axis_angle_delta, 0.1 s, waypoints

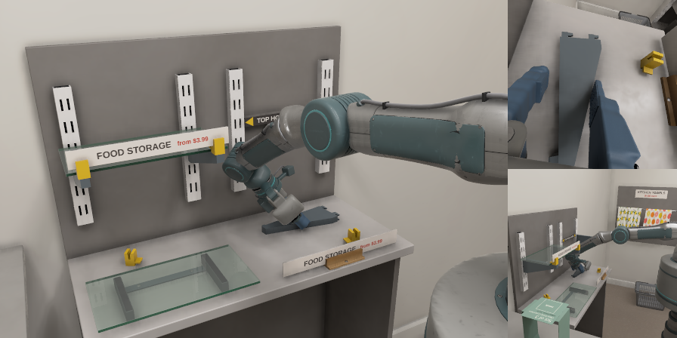R 716 215 20, 15 -63 -76, -97 -24 0, 67. Base. Camera -379 381 602, 93 -3 -36, -5 -100 -2

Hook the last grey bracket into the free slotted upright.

position: 0.0 0.0 0.0; rotation: 0.28 -0.68 0.68 0.8; gripper: 2.7
base: -0.1 0.0 0.0
